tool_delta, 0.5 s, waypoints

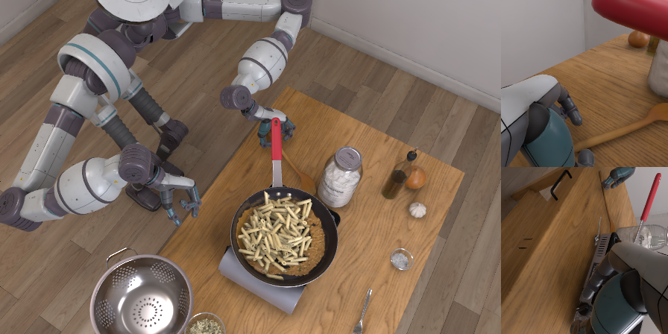R -146 1333 619, 23 75 -62, 77 25 59, 22, tips 22 29 153, 22 87 154, 8 54 93. L 156 1451 970, 21 88 -42, -89 0 -46, 24, tips 24 -27 134, 25 -89 135, 8 -54 93. Camera 1479, 3 86 51, 100 -4 0

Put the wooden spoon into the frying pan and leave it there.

R500500500t500499500i500500500m500500500 L485496527500500500499t500500500i500500500m500499500
